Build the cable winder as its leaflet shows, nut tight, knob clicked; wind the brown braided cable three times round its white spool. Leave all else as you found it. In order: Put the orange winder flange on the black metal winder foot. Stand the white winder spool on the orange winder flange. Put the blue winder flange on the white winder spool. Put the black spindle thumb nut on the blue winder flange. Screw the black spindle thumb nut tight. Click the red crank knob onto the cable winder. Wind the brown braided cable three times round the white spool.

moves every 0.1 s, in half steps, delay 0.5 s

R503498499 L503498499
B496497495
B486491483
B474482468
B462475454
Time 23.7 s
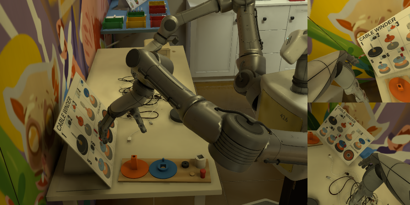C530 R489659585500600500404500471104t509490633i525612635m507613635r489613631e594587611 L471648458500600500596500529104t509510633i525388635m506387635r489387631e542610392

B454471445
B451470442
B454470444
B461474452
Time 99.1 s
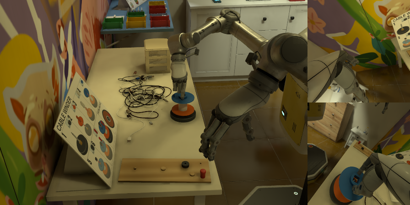C530 R526682575503600499492499400023t514522634i516572636m507549567r489547560e589625657 L538618403500600500590500543104t509510633i525388635m506387635r489387631e623611371

R502510501
R502510501
R502506501
R502502501
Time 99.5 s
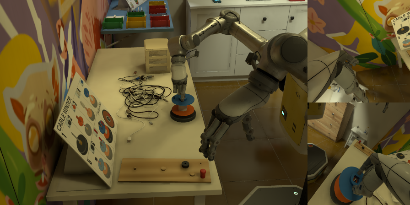C530 R526684575503600499492499400023t514522634i516572636m507549567r489547560e589626657 L538618403500600500590500543104t509510633i525388635m506387635r489387631e623611371

hold
hold
Rt501505499i501495499
Rt500499500i500499500
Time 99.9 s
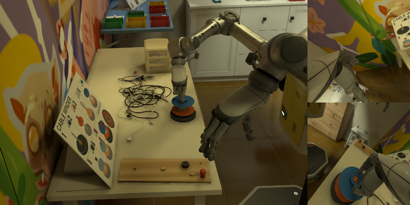C530 R526686575503600499493499400023t514522634i516572636m507549567r489547560e589626658 L538618403500600500590500543104t509510633i525388635m506387635r489387631e623611371

Ri500501500
Ri500501500
Rt500499500i500501500
Ri500502500
Rt499495500i500506500m500500501r500500501
Rt499493500i500512500m500499506r500498505
Rt499492500i500513499r500497507
Rt499494500i500511499m500500506r500497507
Rm500500506r500499506
Rt500504500i500501500m500499507r500499505
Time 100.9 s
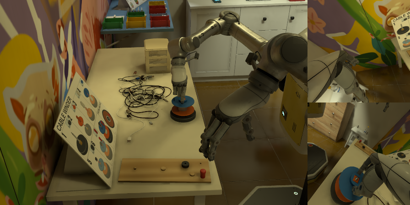C530 R526686575503600499492499400027t513519634i516575635m507549567r489547560e589626658 L538618403500600500590500543104t509510633i525388635m506387635r489387631e623611371

Rt501510500i501492501m500499504r500500502
Rt501516499i501486500m500500498r500500498
Rt501516499i501484499m500500496
Rt501513498i501488498r500500497
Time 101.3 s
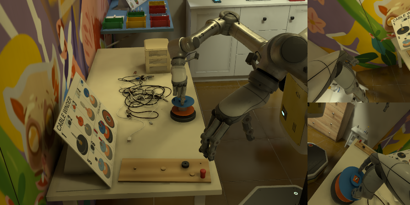C530 R526687575503600499492499400041t512511634i516588635m507548575r489544568e589626658 L538618403500600500590500543104t509510633i525388635m506387635r489387631e623611371

R503490499t499495501i499508501m500500504r500500503
R503470499t499493501i499511501
R501448498t499493501i499511501
R501436498t500497500i500503500r500500501e501476494
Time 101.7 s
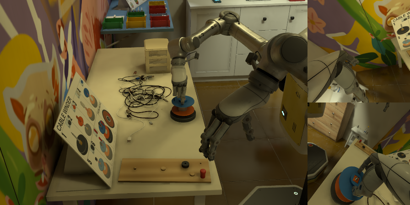C530 R526686575503600499492499400023t514522634i517576635m507547576r489544568e589626658 L538618403500600500590500543104t509510633i525388635m506387635r489387631e623611371

R502438492i500499500
R501446482500504500500t500501500
R500464461500512500500t500501500
R497484431500522500500
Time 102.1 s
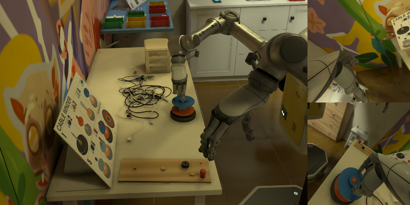C530 R526681575502600499492499400032t513517635i516585636m507547580r489544571e590625657 L538618403500600500590500543104t509510633i525388635m506387635r489387631e623611371

R497500403500530500500e456484467
R497512387499534502500e445482456
R497516378499536502500
R497516375499538502500
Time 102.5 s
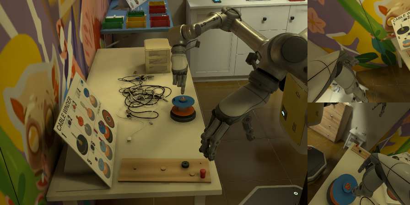C530 R526670571502600499489499401032t513517634i516584636m507547580r489544571e588620656 L538618403500600500590500543104t509510633i525388635m506387635r489387631e623611371

R497518375498538503500
R498518376500536504500
R498516376498536503500
R496516377498538503500
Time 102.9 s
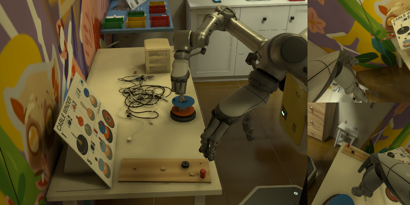C530 R524672548503600500465501406032t513517634i516584636m507547580r489544571e577617646 L538618403500600500590500543104t509510633i525388635m506387635r489387631e623611371

R495518379498538503500e425512379
R496518377500536504500e435504367
R497522387500536504500
R498530404499534502500
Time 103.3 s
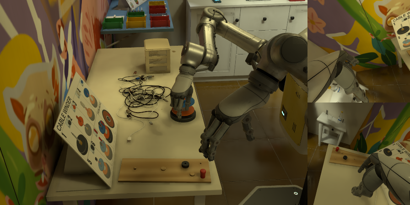C530 R523675521502600500441501419032t513517634i516584636m507547580r489544571e560616628 L538619403500600500590500543104t509510633i525388635m506387635r489387631e623611371

R499536430499526502500
R499540455498516503500
R499542474
R500546484
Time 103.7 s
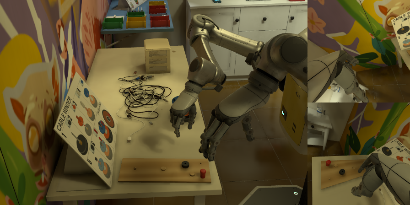C530 R522680496501600500422501438032t513518634i516584636m507547580r489544571e546617601 L538619403500600500590500543104t509510633i525388635m506387635r489387631e623611371

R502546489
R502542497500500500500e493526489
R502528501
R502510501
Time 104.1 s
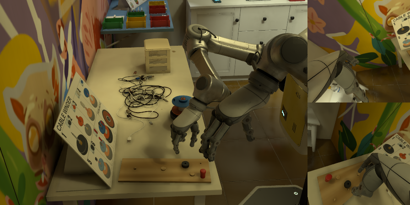C530 R521688484500600500414500449032t513518634i516584636m507547580r489544571e541623587 L538619403500600500590500543104t509510633i525388635m506387635r489387631e623611371

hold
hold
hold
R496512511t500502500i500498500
